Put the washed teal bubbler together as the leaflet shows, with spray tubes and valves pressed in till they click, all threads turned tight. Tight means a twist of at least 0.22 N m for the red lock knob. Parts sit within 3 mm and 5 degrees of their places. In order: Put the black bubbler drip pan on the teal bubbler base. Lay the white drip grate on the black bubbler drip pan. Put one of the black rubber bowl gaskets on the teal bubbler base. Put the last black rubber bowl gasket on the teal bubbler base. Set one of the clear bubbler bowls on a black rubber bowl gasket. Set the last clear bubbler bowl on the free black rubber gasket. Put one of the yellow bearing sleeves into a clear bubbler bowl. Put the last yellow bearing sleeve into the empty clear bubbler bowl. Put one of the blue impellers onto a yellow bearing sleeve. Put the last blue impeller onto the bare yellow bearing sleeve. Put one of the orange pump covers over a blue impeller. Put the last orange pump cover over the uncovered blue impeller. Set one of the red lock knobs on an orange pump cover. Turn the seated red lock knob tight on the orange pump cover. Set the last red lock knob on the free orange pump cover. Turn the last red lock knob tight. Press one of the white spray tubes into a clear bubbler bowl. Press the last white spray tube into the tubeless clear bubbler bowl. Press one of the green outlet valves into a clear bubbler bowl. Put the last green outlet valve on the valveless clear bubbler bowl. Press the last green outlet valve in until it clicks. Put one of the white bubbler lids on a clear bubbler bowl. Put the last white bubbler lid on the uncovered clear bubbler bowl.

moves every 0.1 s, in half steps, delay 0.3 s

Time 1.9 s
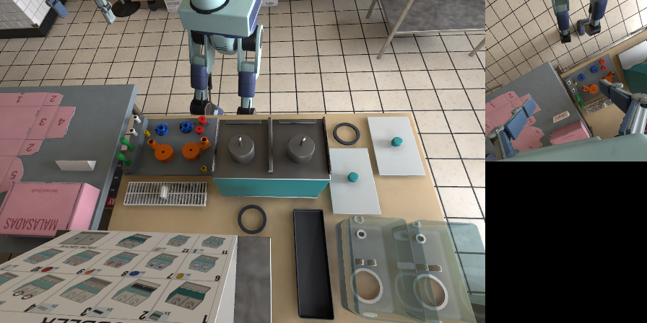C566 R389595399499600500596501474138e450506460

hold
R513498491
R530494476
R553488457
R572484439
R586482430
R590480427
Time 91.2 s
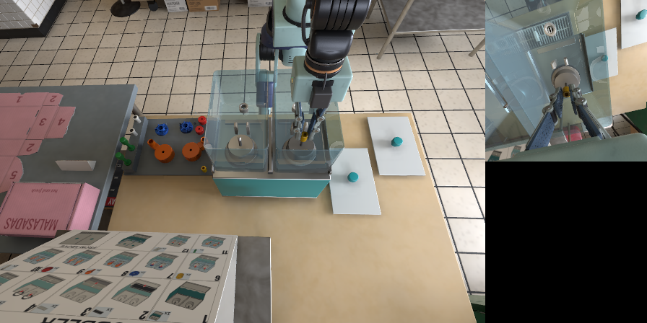C566 R528623321498599488600501495017e540513407

R498510500
hold
hold
R500502498500500500513
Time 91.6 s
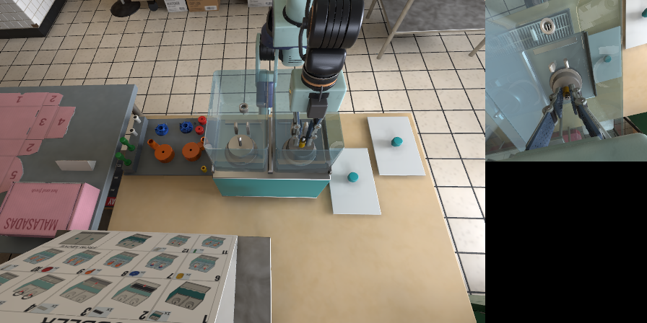C566 R528630321498599488600501495017e539515404

hold
hold
hold
hold
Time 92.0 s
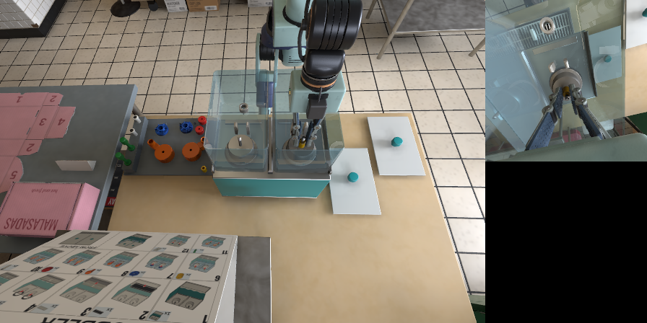C566 R528630321499599488600501495021e539515404

hold
hold
hold
R500500502
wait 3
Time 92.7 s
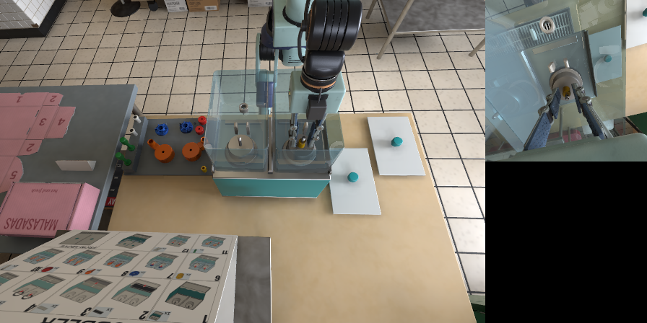C566 R528631320498599488600501495030e539515403

R500474500500500500508
R498446500
R494414503
R486398503500498500500
R471396506500496500500
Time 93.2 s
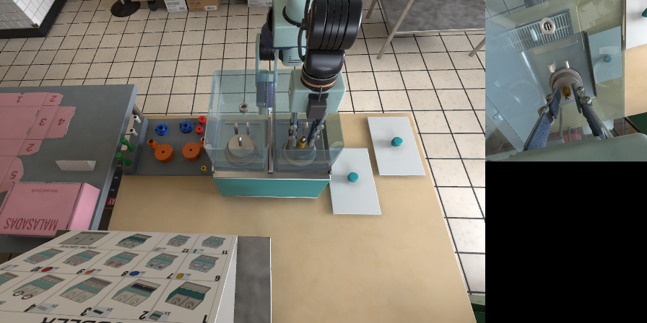C566 R528629321499599488600501495030e539514405

R456408507500496498500
R440436508498494498500
R427464510496492499500
R407486512496492499500
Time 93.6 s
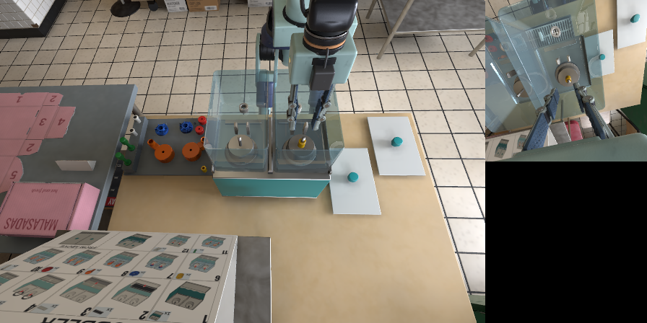C566 R525608321498599487600501496038e539511413

R387496514496490499500
R381502515494488499500
R379500516494488499500
R381500517494490499500
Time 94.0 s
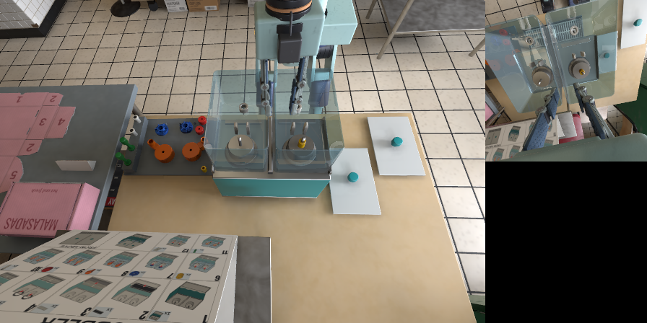C566 R509598324500599485600500501038e536510416

R383502515494490501500
R389502516494490501500
R399506514494490501500
R425526511494492501500
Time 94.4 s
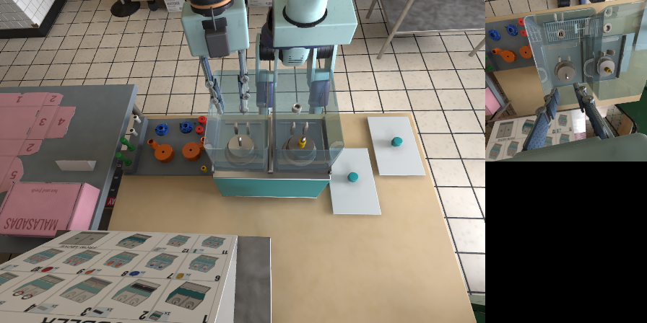C566 R483598327503598481599499510038e527512413

R444548507
R466576503498498502500
R476602501498498502500
R482616502498498500500
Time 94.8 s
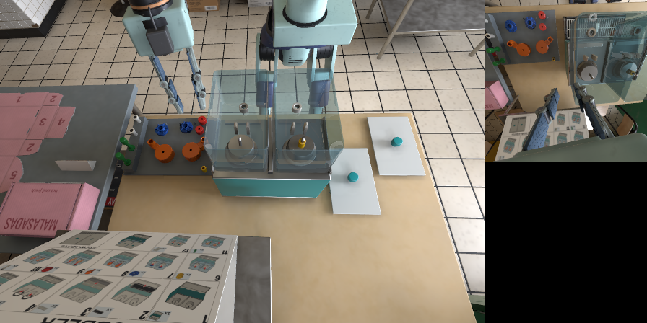C566 R461601330505597477598499518038e517516410

R486616501
R486618501
R488618500
R486618503498498500500
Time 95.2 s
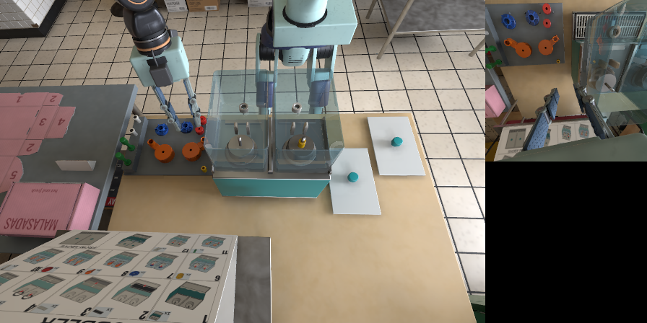C566 R455622331505597476598500520038e510521405

R484618503
R486616501
R488612500498500502500
R490590500
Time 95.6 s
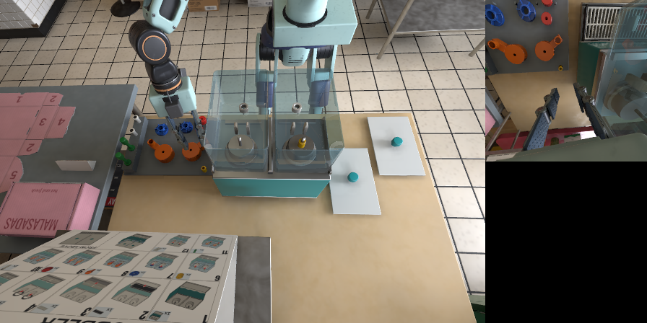C566 R453644331505597476598500520038e501531399

R492562502
R494532501
R498510498
hold
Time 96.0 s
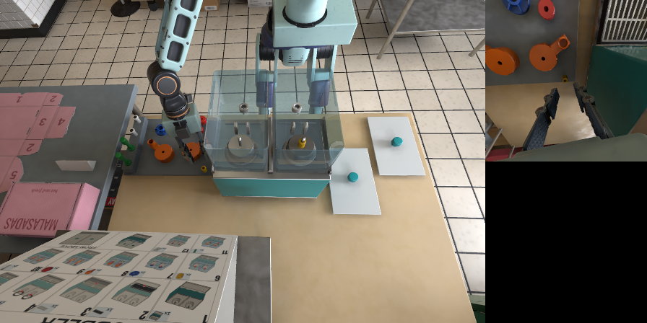C566 R450671331505597475598500521038e491543393

hold
R506518497
R509536494502498500500
R507544493
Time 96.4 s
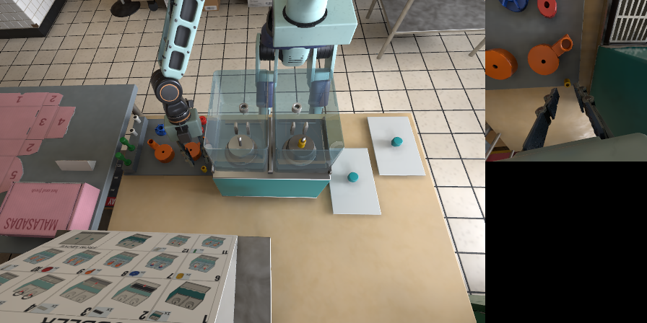C566 R449676331505597475598501521038e490545393

R502540491
R502530491
R501522494
R500510498
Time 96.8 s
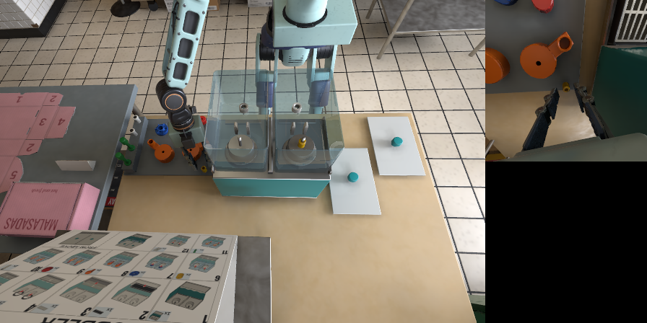C566 R450683330505597476598500522038e488550390

hold
hold
R500500500500502500462
R500500500
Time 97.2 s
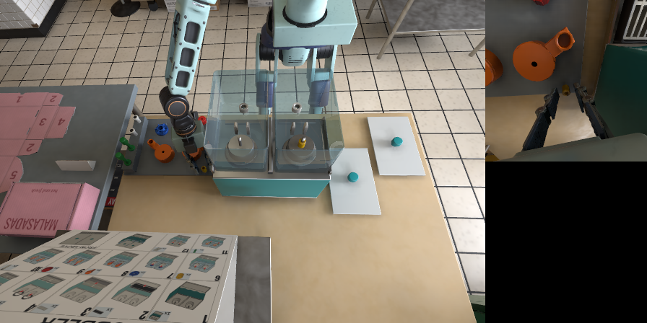C566 R450687329505597476598500522038e487553388

hold
hold
hold
hold
hold
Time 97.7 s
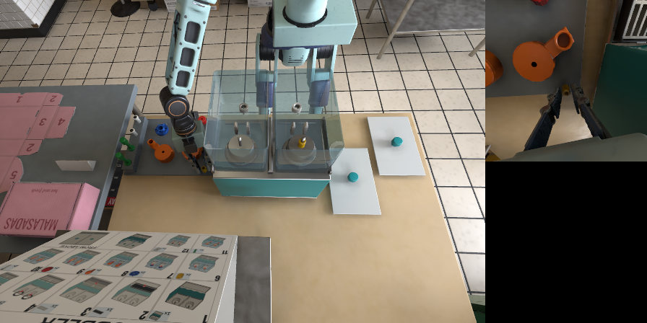C566 R450687329505597476598500521018e487553388

hold
R502478500
R504454499
R508426500
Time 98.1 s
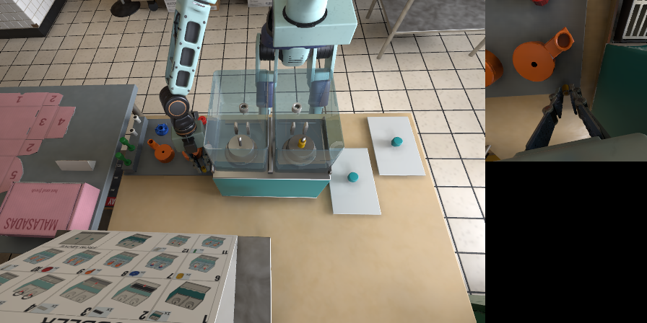C566 R450687329505597476598500521017e487553388

R510406500500502500500e542438514
R512390500
R514384497502502500500
R512384498
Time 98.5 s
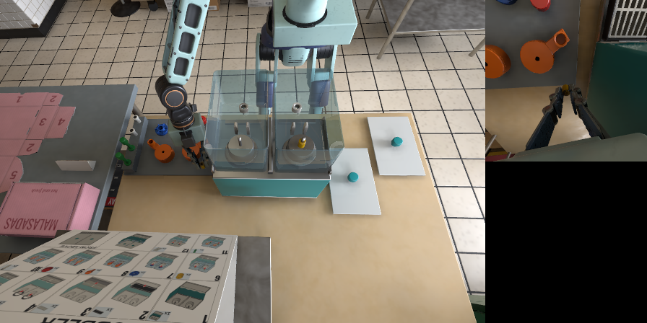C566 R451675329505597475598501521017e490547391

R512382498500502500500
R512382498500502498500
R512382500
R512380498502502500500
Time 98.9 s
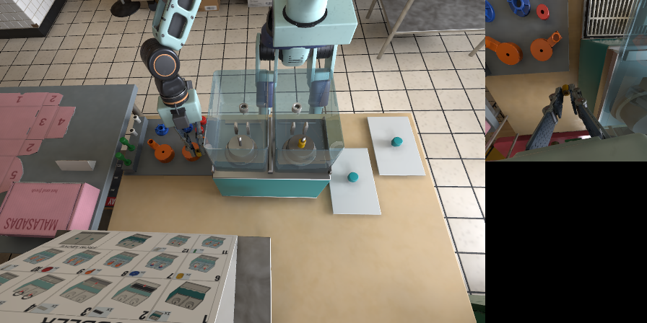C566 R454650329504597476598501519017e501532396

R514384497
R518382497500504500500
R520388498500504498500
R534406495500506498500
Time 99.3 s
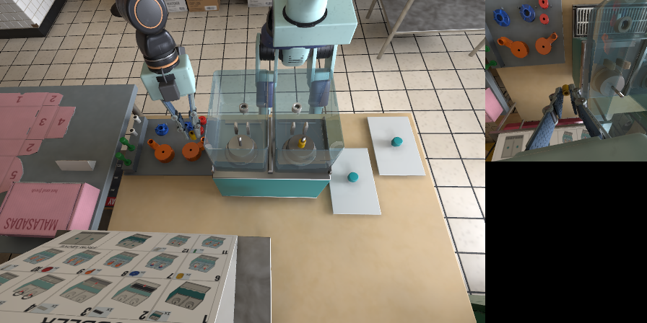C566 R457624328503597476599501517017e510523403

R549430490500510498500
R568464485500514500500
R578496485502516500500
R578528485500516500500
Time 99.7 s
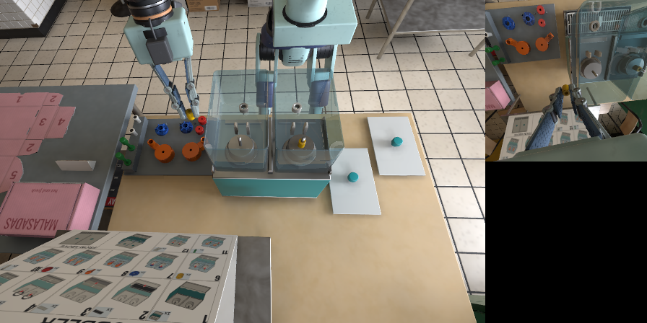C566 R463601327503597475599500512017e517516409

R567554487500514498500
R551566490500510498500
R537566493500508500500
R529556494500506500500
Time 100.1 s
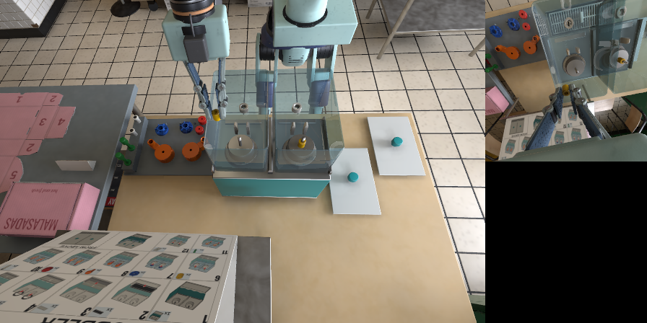C566 R479602324500597475600501501017e526512413

R524542495500504500500
R512524498
hold
R500498500
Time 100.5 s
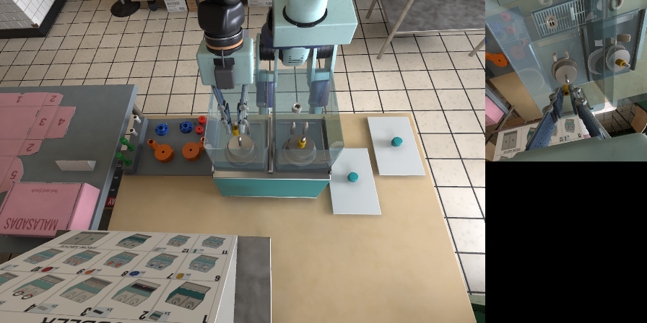C566 R487615323499597475600500495017e528513411

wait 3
R498502500
R498506500
R498512500
R500516500
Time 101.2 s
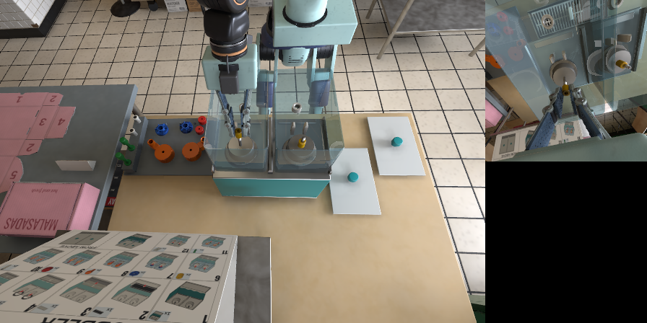C566 R488617322498597475600500495017e529513410

R500522500
R500530502
R500538500
R500538500
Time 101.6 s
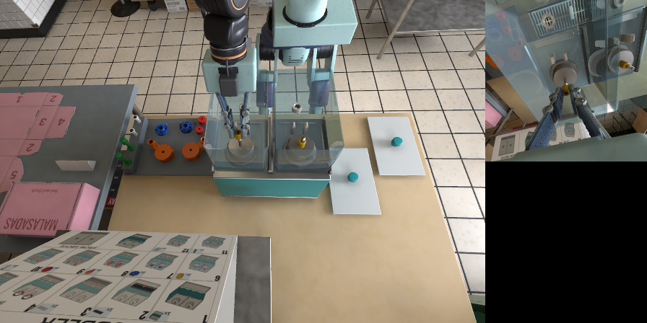C566 R488620322498597475600500495017e528513409

R498534500
R498524500
R498512500
hold
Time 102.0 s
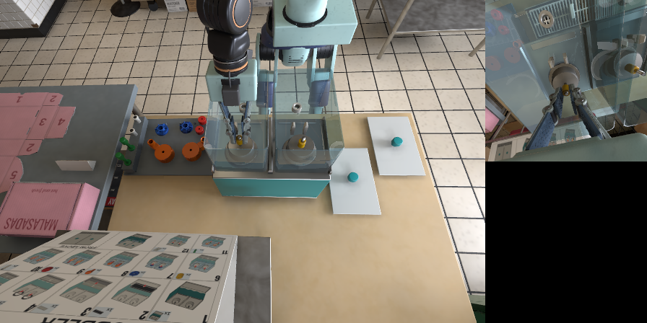C566 R488627322498597475600500495017e527515406

hold
R498502500500502500513
hold
R500500500500500500500
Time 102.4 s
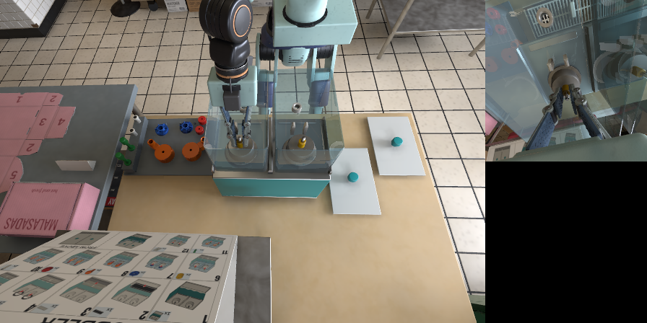C566 R488630323499597475600500495017e526516405

hold
hold
hold
R498474500500500500540
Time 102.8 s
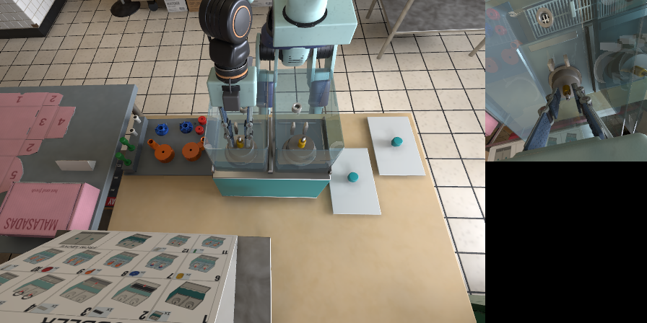C566 R488630323498597475600500494030e526516405

R498446500500500500540
R498416502500500500540
R497398505502500500534
R487398509502502498500
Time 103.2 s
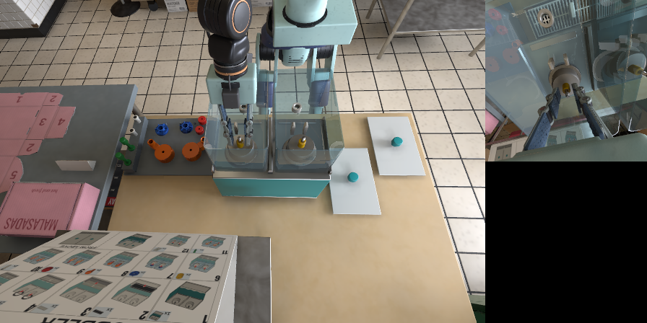C566 R487626323498597474600500494034e526515406

R476416515502504498500
R458446525504508497500
R442472536506510497500
R419492546507514496500
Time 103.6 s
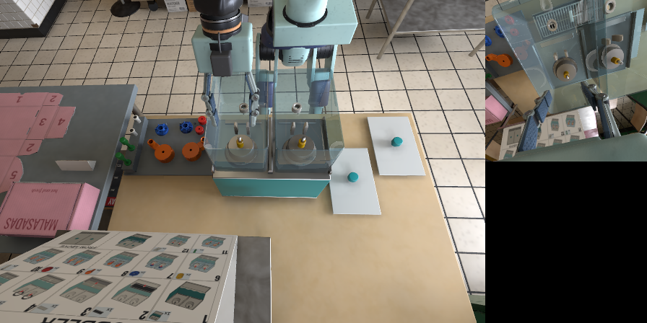C566 R486606324499597475600500493073e529512413

R407502555507516496500
R405512557507516496500
R413520554507516496500
R419542546508514498500
